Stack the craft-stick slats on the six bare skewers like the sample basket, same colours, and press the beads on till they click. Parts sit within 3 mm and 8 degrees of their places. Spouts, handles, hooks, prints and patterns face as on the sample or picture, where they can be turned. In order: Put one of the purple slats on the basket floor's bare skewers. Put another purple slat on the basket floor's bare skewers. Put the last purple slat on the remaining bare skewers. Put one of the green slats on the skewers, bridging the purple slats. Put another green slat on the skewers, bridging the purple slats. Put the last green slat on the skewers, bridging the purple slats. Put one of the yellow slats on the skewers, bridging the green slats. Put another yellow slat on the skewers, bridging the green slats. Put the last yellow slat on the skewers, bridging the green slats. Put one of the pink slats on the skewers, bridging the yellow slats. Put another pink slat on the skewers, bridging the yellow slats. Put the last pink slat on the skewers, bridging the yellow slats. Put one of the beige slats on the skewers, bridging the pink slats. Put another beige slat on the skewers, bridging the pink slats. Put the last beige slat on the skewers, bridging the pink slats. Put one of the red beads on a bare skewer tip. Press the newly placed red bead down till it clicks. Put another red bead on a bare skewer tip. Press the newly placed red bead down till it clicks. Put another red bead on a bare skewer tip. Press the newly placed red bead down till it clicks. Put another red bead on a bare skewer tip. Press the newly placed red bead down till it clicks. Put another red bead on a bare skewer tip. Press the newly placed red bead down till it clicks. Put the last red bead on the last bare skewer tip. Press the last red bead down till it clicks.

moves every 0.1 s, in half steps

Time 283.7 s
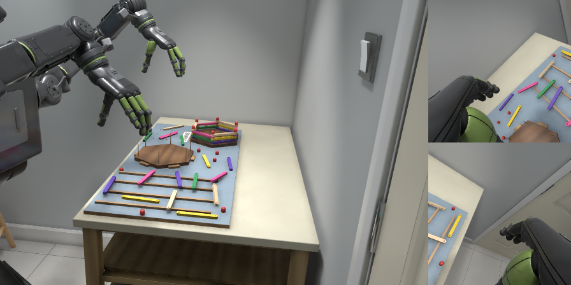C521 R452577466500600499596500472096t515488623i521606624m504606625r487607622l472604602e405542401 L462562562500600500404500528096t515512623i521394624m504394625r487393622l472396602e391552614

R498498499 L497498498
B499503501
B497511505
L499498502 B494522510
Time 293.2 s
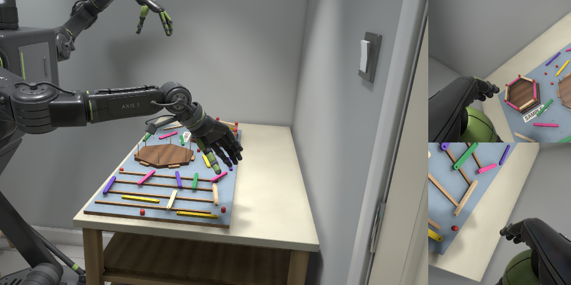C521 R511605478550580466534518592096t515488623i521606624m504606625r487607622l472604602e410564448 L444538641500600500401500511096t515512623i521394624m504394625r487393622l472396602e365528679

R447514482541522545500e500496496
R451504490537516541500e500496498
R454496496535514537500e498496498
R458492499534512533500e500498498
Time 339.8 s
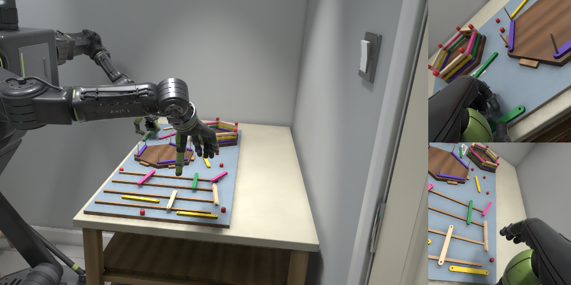C521 R491601475503600506544493590096t515488623i521606624m504606625r487607622l472604602e408561444 L438642631500600500401500514008t517470606i518437607m506457574r490460566l478461560e367556683

L498514500
L498512498
L498508498
hold
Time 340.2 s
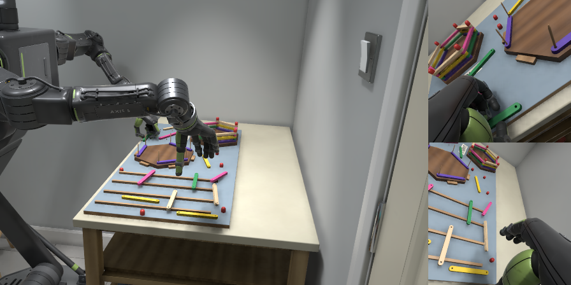C521 R491601475503600506544493590096t515488623i521606624m504606625r487607622l472604602e408561444 L438645631499600500401500514008t517470606i518437607m506457574r490460566l478461560e369556683

hold
hold
L500498500t500495500i500504500
hold
Li500505500
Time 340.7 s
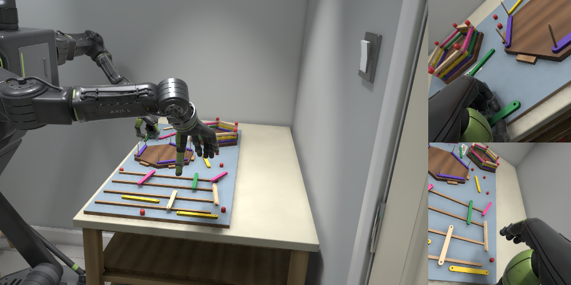C521 R491601475503600506544493590096t515488623i521606624m504606625r487607622l472604602e408561444 L439645631500600500401500514003t517466606i518439608m506457574r490460566l478461560e369556683

Li500505500
Lt500499500
Lt500502499i500501499
Lt501499498i501502498m500500498r500500498l501500498
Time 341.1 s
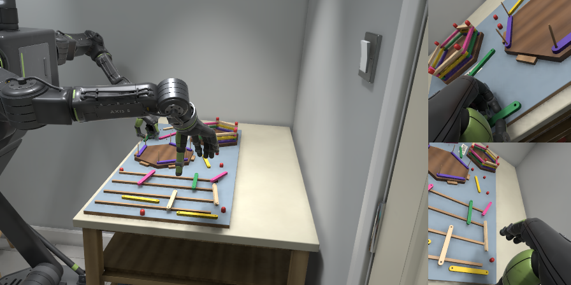C521 R491601475503600506544493590096t515488623i521606624m504606625r487607622l472604602e408561444 L439645631500600500401500514002t517467606i518441608m506457574r490460566l478461560e369556683

Lt501497498i501503498m500500497r500500497
Lm500500497l501499497
Lt500496499i500504499m500500497r500500497
Lm500500497r500500497l501500497
